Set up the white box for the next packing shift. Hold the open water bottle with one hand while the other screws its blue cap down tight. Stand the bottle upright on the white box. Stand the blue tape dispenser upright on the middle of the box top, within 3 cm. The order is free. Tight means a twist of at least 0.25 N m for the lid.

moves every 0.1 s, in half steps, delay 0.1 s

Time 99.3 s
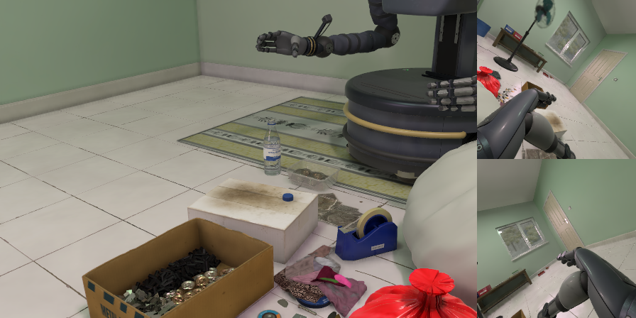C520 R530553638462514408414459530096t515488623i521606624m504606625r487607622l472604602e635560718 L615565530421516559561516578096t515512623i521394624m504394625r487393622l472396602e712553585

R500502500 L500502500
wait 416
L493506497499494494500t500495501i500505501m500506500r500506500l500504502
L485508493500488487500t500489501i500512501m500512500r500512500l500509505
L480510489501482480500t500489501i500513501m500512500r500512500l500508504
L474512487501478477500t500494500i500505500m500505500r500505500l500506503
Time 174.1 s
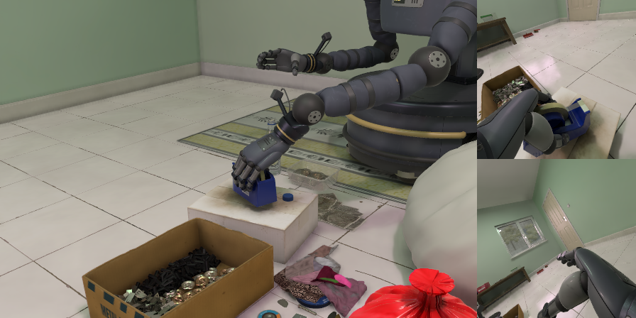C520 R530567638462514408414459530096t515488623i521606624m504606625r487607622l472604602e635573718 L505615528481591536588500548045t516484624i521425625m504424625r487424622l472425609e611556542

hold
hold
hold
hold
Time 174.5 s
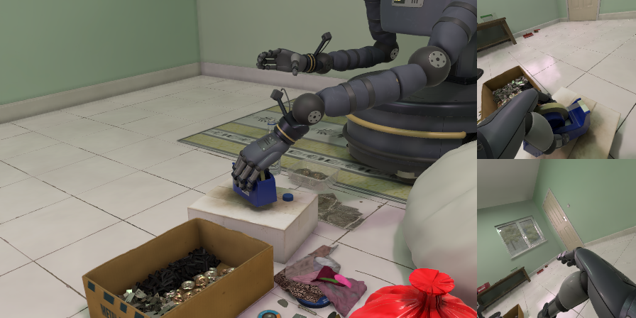C520 R530567638462514408414459530096t515488623i521606624m504606625r487607622l472604602e635573718 L505615528481591536588500548045t516484624i521425625m504424625r487424622l472425609e611556542

hold
hold
hold
hold
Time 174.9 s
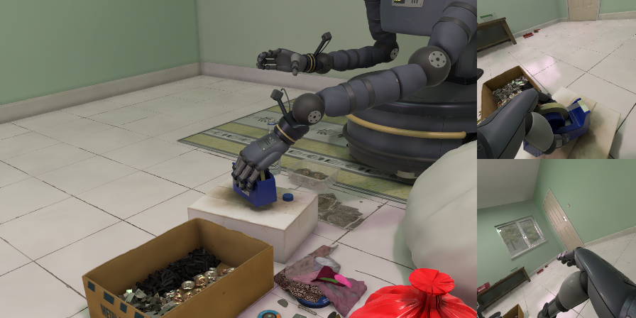C520 R530567638462514408414459530096t515488623i521606624m504606625r487607622l472604602e635573718 L505615528481591536588500548045t516484624i521425625m504424625r487424622l472425609e611556542

hold
hold
Lt502456484
hold
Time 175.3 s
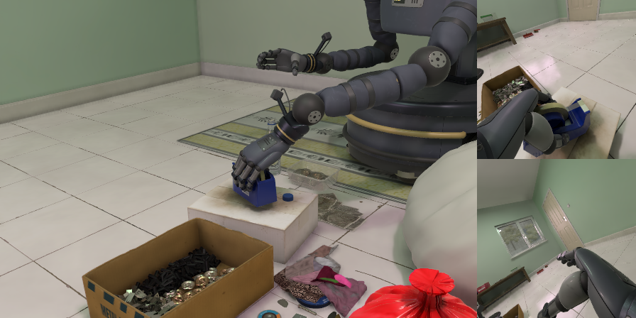C520 R530567638462514408414459530096t515488623i521606624m504606625r487607622l472604602e635573718 L505615528481591536588500548045t516484624i521425625m504424625r487424621l472425609e611556542

hold
hold
hold
hold
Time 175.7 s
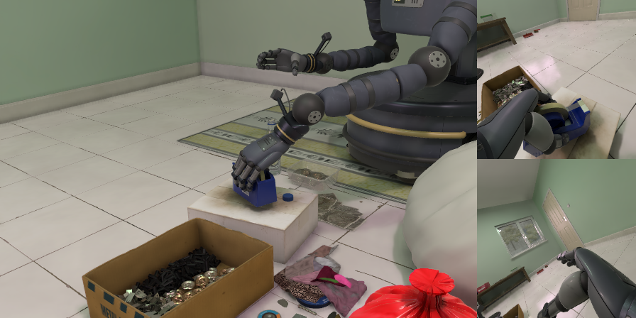C520 R530567638462514408414459530096t515488623i521606624m504606625r487607622l472604602e635573718 L505615528481591536588500548045t515484624i521425625m504424625r487424622l472425609e611556542

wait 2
L498502499
L498510499
L500516500
L500518500t501466491i500519496m500508499r501505499l500502500
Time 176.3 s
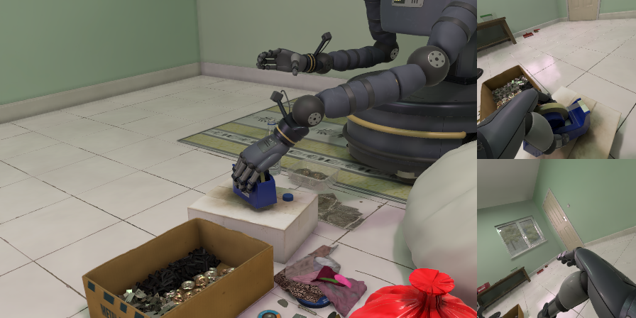C520 R530568638462514408414459530096t515488623i521606624m504606625r487607622l472604602e635573718 L505617528481592536588500548045t515484624i521425625m504424625r487424621l472425609e611555543

L498512499t500488498i500506499m500503499r500502500l500501500
Lt500501500i500499500m500499500r500499500l500499500
Lt500501500i500497500m500497500r500497500l500497500
Lt500502500i500496500m500496500r500496500l500496500
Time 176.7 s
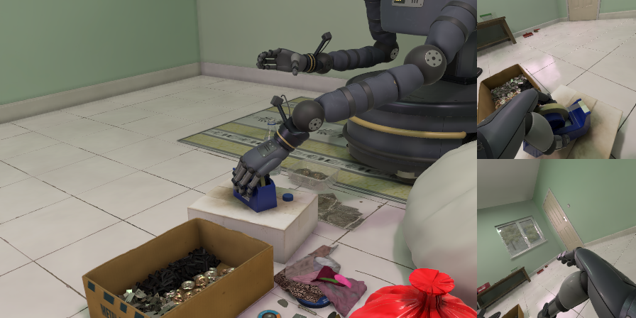C520 R530567638462514408414459530096t515488623i521606624m504606625r487607622l472604602e635573718 L505619528480591536588500548049t515488625i521425625m504424625r487424622l472425609e610555544

Lt500502499i500495500m500495500r500495500l500495500
Lt500508499i500490500m500490500r500490500l500491500
Lt500506500i500493500m500493500r500493500
Lt500503500m500496500l501495500
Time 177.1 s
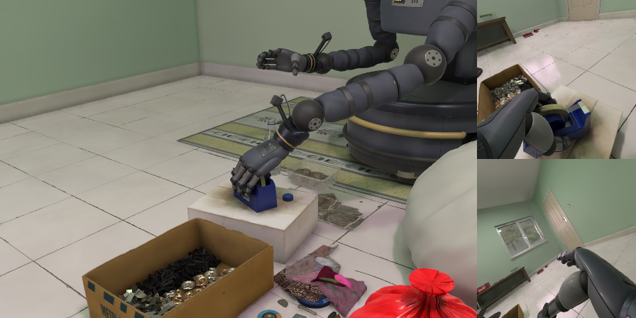C520 R530567638462514408414459530096t515488623i521606624m504606625r487607622l472604602e635573718 L505618528481591535588500548062t515493624i521416625m504416626r487416622l472416610e610555544

Lt500498501l500498500
L500504500t500497500l500498500
hold
hold
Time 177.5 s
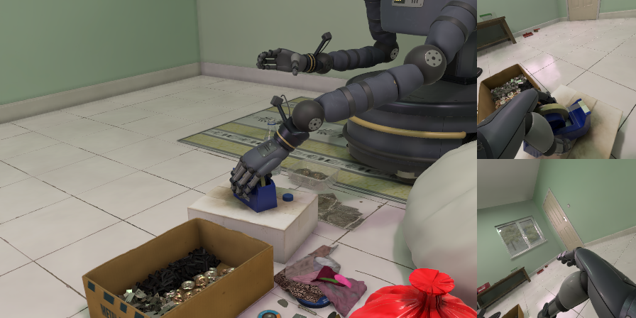C520 R530567638462514408414459530096t515488623i521606624m504606625r487607622l472604602e635573718 L505619528481592535588500548064t515493624i521414625m504414626r487414622l473412609e610555544

hold
hold
hold
L500504500
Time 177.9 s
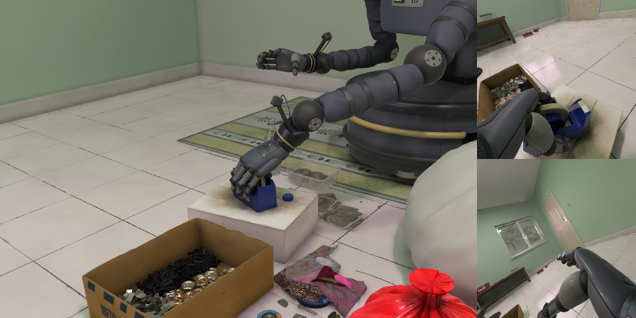C520 R530567638462514408414459530096t515488623i521606624m504606625r487607622l472604602e635573718 L505619528481592535588500548063t515492624i521414625m504414626r487414622l473412609e610555544

hold
L500504500
hold
hold
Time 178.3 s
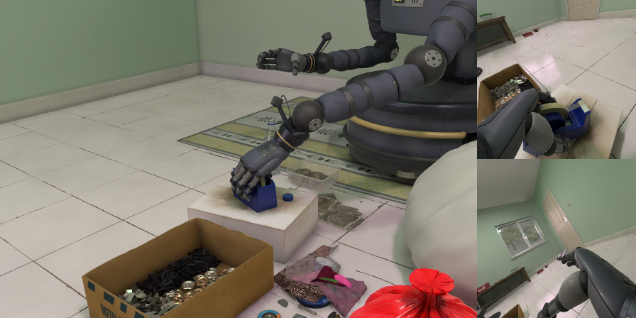C520 R530567638462514408414459530096t515488623i521606624m504606625r487607622l472604602e635573718 L505619528481592535588500548063t515492624i521414625m504414626r487414622l473412609e610555544

hold
hold
hold
hold
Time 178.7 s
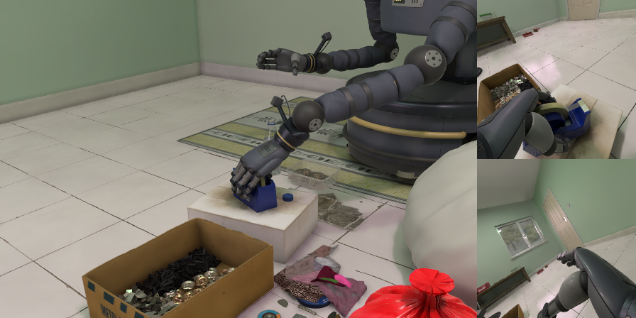C520 R530567638462514408414459530096t515488623i521606624m504606625r487607622l472604602e635573718 L505619528481592535588500548063t515492624i521414625m504414626r487414622l473412609e610555544

hold
hold
hold
hold
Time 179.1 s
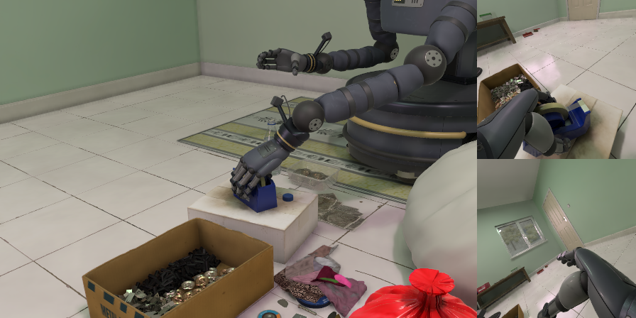C520 R530567638462514408414459530096t515488623i521606624m504606625r487607622l472604602e635573718 L505619528481592535588500548063t515492624i521414625m504414626r487414622l473412609e610555544

hold
hold
hold
hold
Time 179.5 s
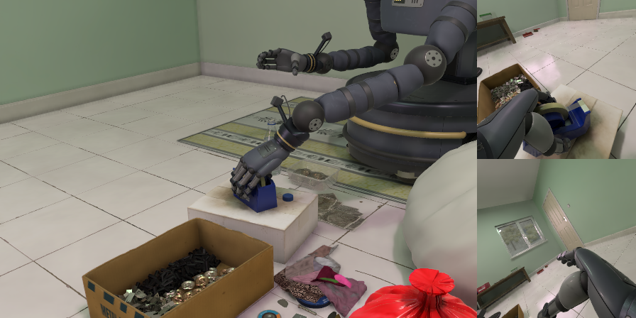C520 R530567638462514408414459530096t515488623i521606624m504606625r487607622l472604602e635573718 L505619528481592535588500548063t515492624i521414625m504414626r487414622l473412609e610555544

hold
hold
hold
hold
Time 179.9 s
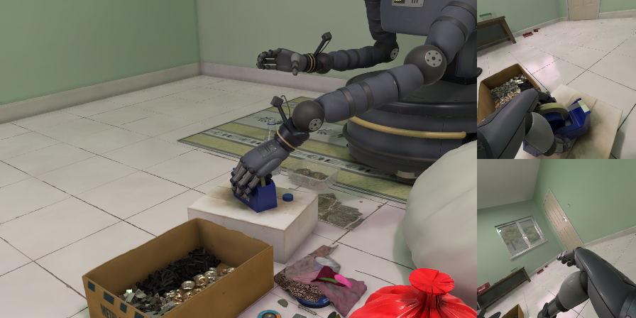C520 R530567638462514408414459530096t515488623i521606624m504606625r487607622l472604602e635573718 L505619528481592535588500548063t515492624i521414625m504414626r487414622l473412609e610555544

hold
hold
hold
hold
